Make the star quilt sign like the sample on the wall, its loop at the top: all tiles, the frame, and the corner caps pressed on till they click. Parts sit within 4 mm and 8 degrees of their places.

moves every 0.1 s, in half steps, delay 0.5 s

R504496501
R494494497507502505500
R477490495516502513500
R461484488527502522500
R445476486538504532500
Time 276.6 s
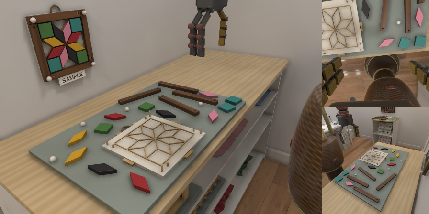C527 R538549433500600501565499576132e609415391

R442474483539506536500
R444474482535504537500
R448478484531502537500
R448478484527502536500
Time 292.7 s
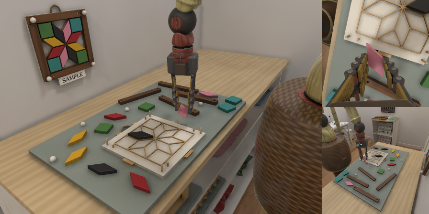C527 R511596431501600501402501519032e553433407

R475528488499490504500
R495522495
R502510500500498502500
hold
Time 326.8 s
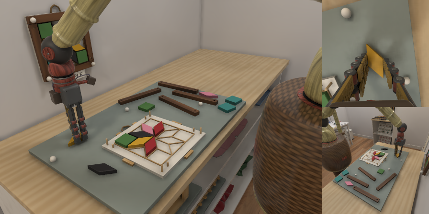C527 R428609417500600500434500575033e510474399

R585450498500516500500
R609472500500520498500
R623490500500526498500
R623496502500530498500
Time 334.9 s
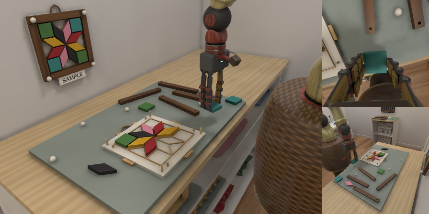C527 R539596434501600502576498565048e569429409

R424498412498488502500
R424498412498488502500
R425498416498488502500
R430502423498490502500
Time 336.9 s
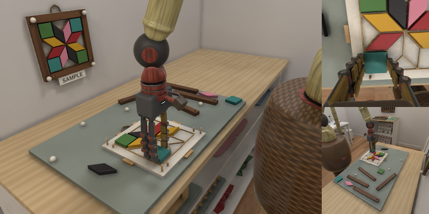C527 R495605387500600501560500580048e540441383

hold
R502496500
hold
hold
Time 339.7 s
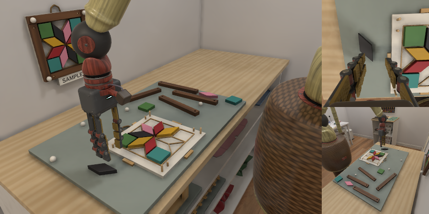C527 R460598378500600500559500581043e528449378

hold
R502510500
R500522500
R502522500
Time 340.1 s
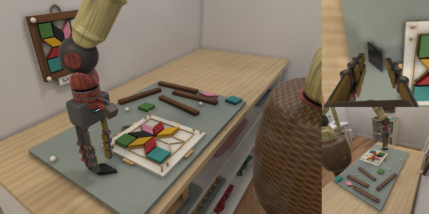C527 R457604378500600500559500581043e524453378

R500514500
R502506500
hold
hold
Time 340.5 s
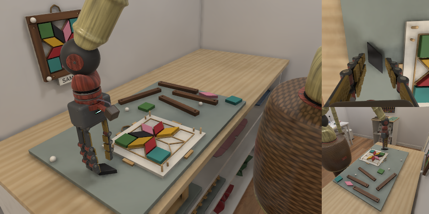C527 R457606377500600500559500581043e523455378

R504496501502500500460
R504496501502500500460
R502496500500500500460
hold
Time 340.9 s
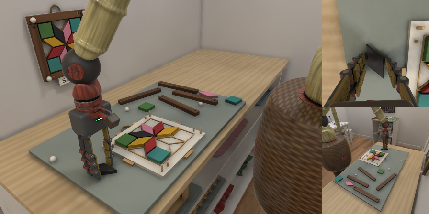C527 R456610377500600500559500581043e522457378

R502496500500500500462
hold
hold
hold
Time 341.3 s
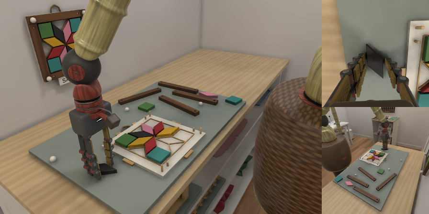C527 R456610378500600501559500581035e522457377

R504488501
R504472501
R511452506
R526436514
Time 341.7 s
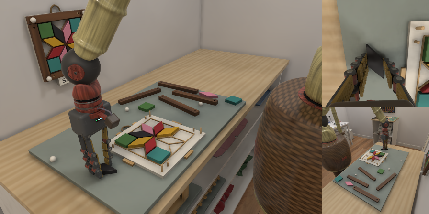C527 R456610378500600501559500581033e522457377

R550438530
R576458546
R593480556
R597492557
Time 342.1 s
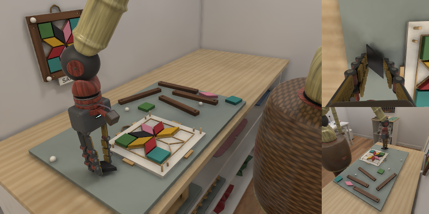C527 R457605378500600501559500581032e524453378

R597498557
R597500557
R595500556
R593500554
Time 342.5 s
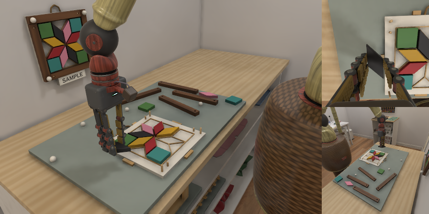C527 R472595387499600500559500581032e536442382

R578508546
R556524532
R530530519
R511526508500502500500
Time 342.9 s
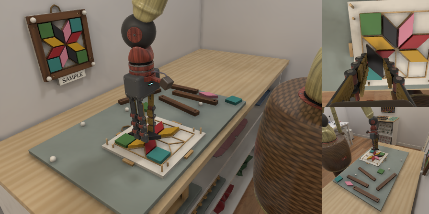C527 R495596401499600500559500581032e546436389

R504514503
R504502501
hold
hold
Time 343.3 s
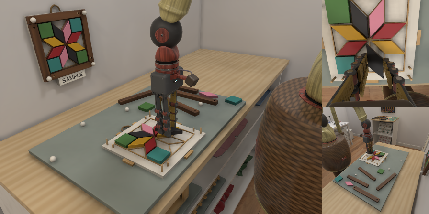C527 R505600406500600500559500581032e549436394

hold
hold
R500504500
R502512498502500500500
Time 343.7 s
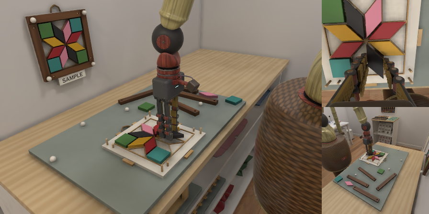C527 R505602407500600500560500580032e548438395

R502512498
R502508498
R504506501
R504508501
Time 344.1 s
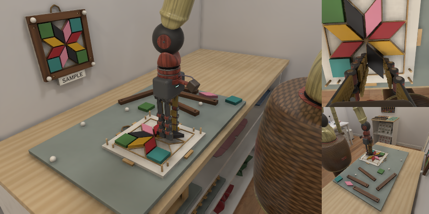C527 R505603407500600500560500580032e547438395

hold
hold
hold
hold
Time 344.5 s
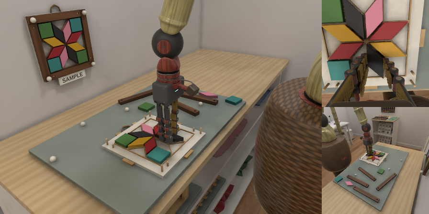C527 R505606406500600501560500580032e545440395

R504496501500500500510
R502498500500500500507
R502498500
hold
hold
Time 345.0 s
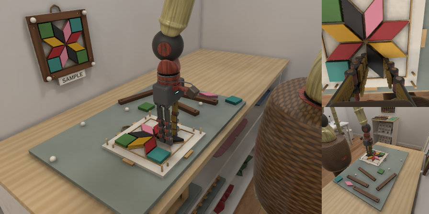C527 R505607406500600501560500580032e545441395

hold
R504486501
R502470500
R511454510500500500520
R530444527
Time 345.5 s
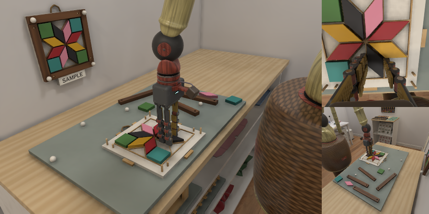C527 R505607406500600501560500580040e544441395

R550450548500502500500
R569472569500506500500
R581490581500506500500
R585498583500506498500
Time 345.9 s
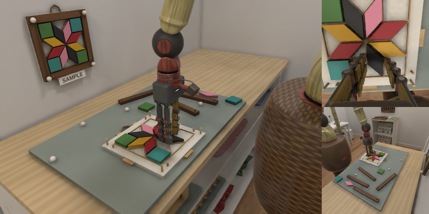C527 R505603407500600501560500580040e548437395

R585498581500508498500
R585498581500508498500
R585498583502508498500
R587498584502508498500
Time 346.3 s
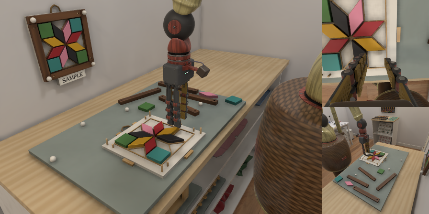C527 R517595418499600501562500579045e560431401

R587498584502508498500
R585498583502508498500
R585500583502508498500
R585500583502506498500
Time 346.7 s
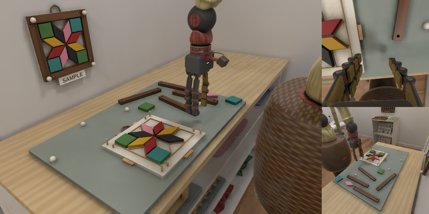C527 R534595436499600499566501575060e570430411

R583502579502506498500
R580506576502506498500
R566518562
R544534543502504498500
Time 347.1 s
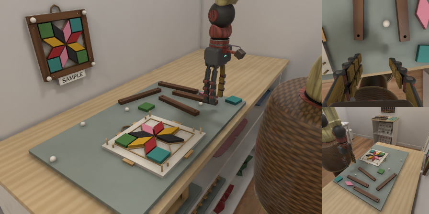C527 R552595454499600500570501571060e580430420

R523538522
R509530507
R502516500
hold
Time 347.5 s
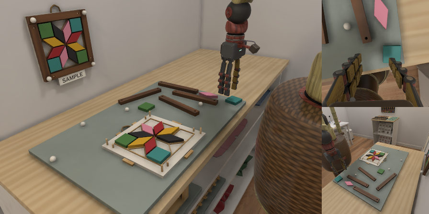C527 R570596471498600500573501568060e588433430

R501498496
hold
hold
hold
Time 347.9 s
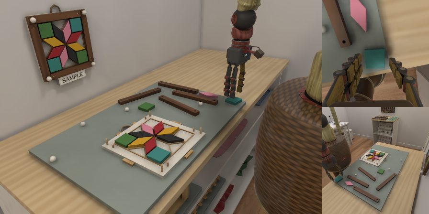C527 R574603476499600500574501567060e588438436

hold
R498498498
hold
hold
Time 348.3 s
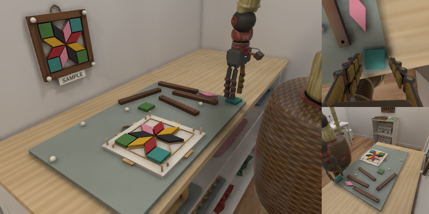C527 R574604475499600501574500567060e588438436

hold
R501506496
R501516494500500498500
R501518494
R500514498500500500460
R500506498500500500460
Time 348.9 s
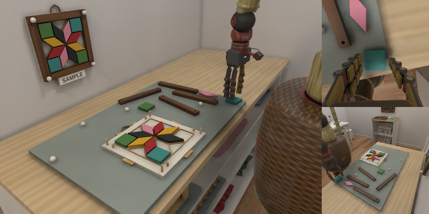C527 R574604475499600501574500567060e588438436

R500500498500500500460
R500496498
hold
R500496498500500500460
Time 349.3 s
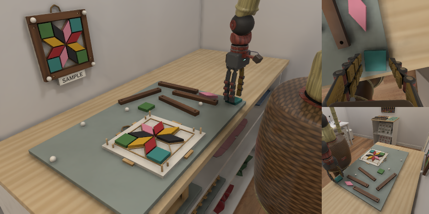C527 R574608475500600500574500567060e586441439

R500498498500500500460
R500498498502500500490
R500498498502500500490
R500498498500500500490
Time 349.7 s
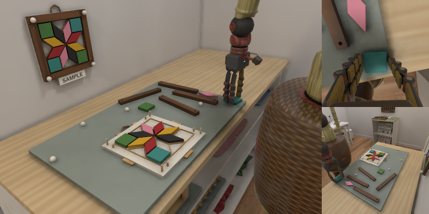C527 R574608475500600500574500567053e586441439

R500494498
R500478498
R497458495
R478440485500498502500
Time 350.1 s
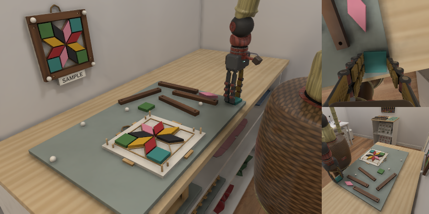C527 R574608475500600501574500567049e586441439

R453436473500496502500
R421452458498496502500
R397476446497494504500
R385492443497492504500
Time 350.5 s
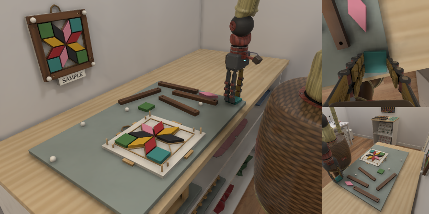C527 R574605475500600501574500567048e587438436

R385498443497492506500
R385498441495492507500
R387496441495490507500
R388498439495490505500
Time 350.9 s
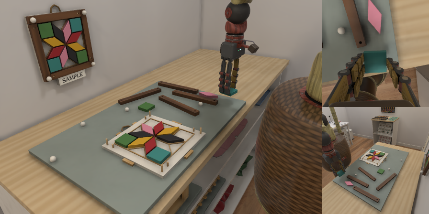C527 R561595468499600500573500569048e581432425

R387498441493492505500
R387498441493492505500
R387496443495492505500
R393498444495492505500
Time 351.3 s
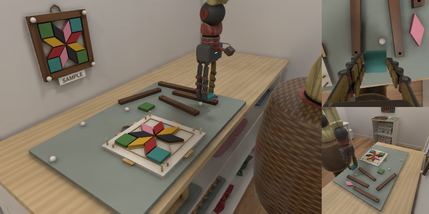C527 R536594456497600499568503573048e569433419

R400500449495494505500
R421510460495496503500
R446522472
R474526486497498504500
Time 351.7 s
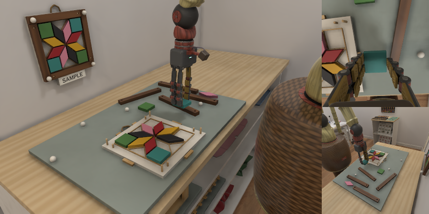C527 R511595444495600496563506577048e557436414

R494520497
R504510501
hold
hold
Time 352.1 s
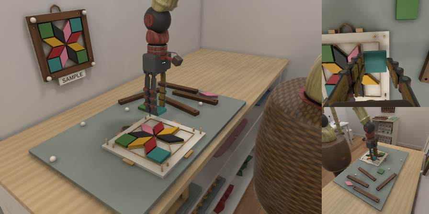C527 R492596434495600493560509580048e547441411

hold
hold
hold
R504496503
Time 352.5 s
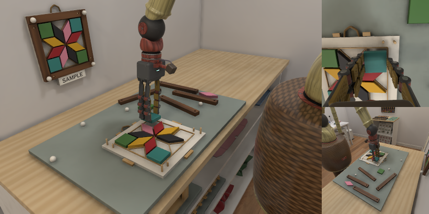C527 R490601433493599492559511580048e545443411

R506496503
hold
hold
hold
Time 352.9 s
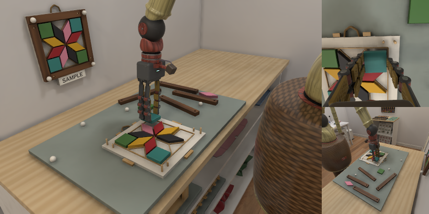C527 R489601433493599492559510580048e545443411

R502506500
R504514503500502498500
R504514503
R502510500
R502506500
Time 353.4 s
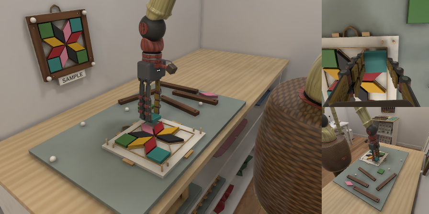C527 R490600433493599492559510580048e545443412

R504506501
hold
hold
hold
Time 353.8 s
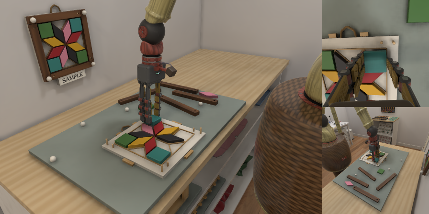C527 R490604434494600492560510579048e543445413

R502496498500500500510
R502496498500500500508
hold
hold
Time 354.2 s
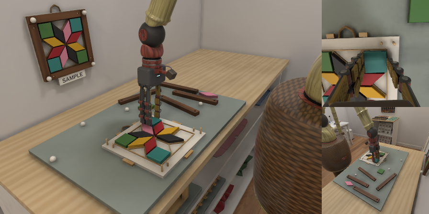C527 R490605434494600492560510580048e542446413

hold
hold
R504488503
R504472503
R500456516500500500503
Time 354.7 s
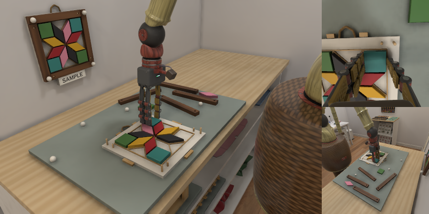C527 R490605433494600492560510580056e542446413

R494450544502500500500
R487460573505502497500
R481478598507502495500
R478496608509502495500
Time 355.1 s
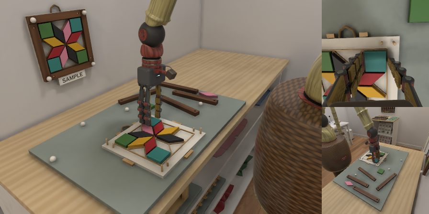C527 R490604434494600492560510580056e544445412

R481506604509502495500
R488518583507502495500
R492532555505500497500
R498538528504500499500
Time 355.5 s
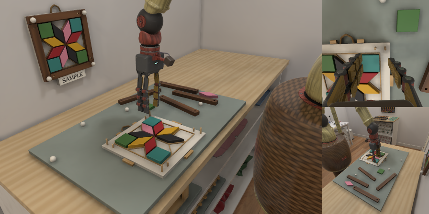C527 R488595445495600495560507579057e545443417

R501530508
R504516499
R502502498502500500500
hold
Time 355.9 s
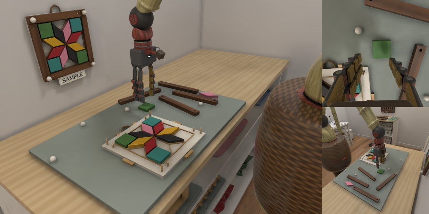C527 R483598466499600499561501579059e541452426

hold
hold
R504506501
R504516503
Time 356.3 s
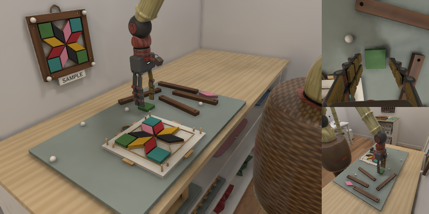C527 R483604468500600500562500579059e539455427

R504518501
R502512500500500502460
R502504500500500502460
R502498500500500500460
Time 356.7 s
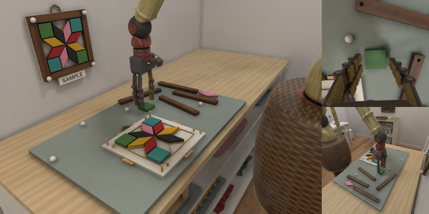C527 R483605468500600501562499579059e539455427

hold
hold
R502496500500500500460
R504496501500500500460
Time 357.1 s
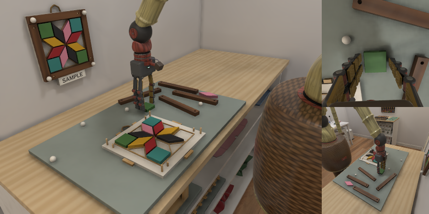C527 R483609468499600500562500579059e538457428

R504496501500500500490
R504496499500500502490
R502496498500500502490
R502494500
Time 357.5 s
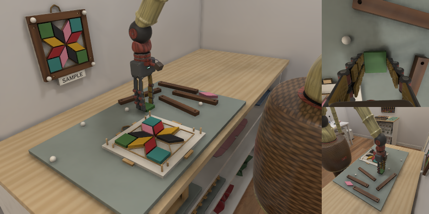C527 R483608468500600500562500579049e538458428

R502478500
R505460497
R515442480
R530436458
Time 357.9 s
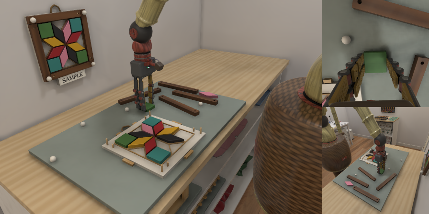C527 R483608468499600500562500579048e538457428

R547450430498500502500
R560474406495498503500
R566492396493498503500
R564498398493498503500
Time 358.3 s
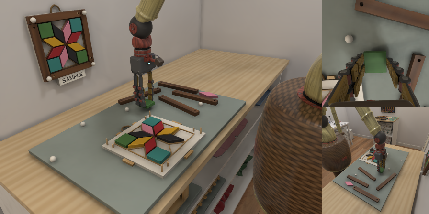C527 R484601466499600501562500579048e541452425

R566500398492498503500
R566500396492500503500
R563498402493500503500
R558500409493498503500
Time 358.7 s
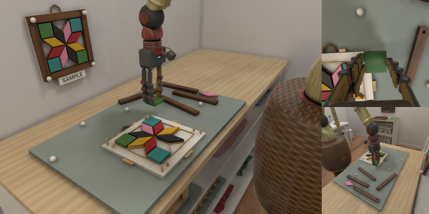C527 R495594448496600499561503579048e550440415

R547512428
R531524452e487508494
R516528476496500499500e477516505
R507522493e482516510
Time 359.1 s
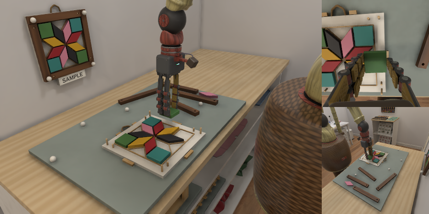C527 R509595426494600495560508580048e558434405

R504510501e489514504
R504498501e496502501
Re496500501
hold
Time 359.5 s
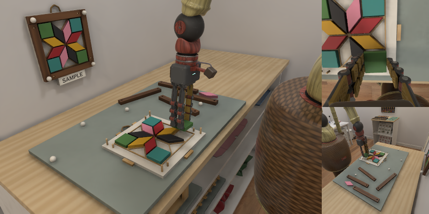C527 R516599414493600493560510580048e557434402

hold
hold
R500504500
R500510500502498500500
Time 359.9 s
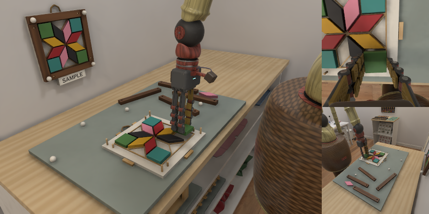C527 R516601414493599492560510580048e557435402

R500512500
R502508500500500500500
R502508500
R504506501
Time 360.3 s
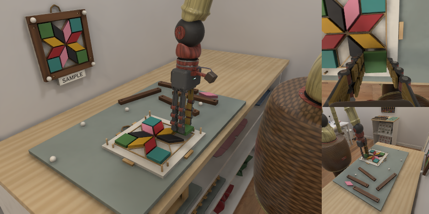C527 R516602414494599492560510580048e556436403

R504504499
hold
R502498500
hold
